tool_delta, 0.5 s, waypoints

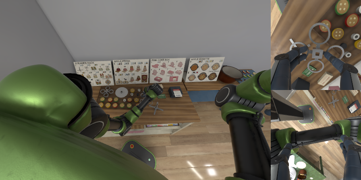R 300 206 17, 0 100 0, 54 0 84, 126, tips 0 -75 146, 12 74 147, -12 74 147. L 112 760 450, 0 100 0, -60 0 80, 46, tips 0 31 145, 12 -31 147, -12 -32 147. Base. Head 33 54. Camera 1706, 0 81 59, 100 0 0

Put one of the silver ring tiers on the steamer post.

R499500500500500500500 L432395496500499526485t500487497i500510498m500510498 B500500500
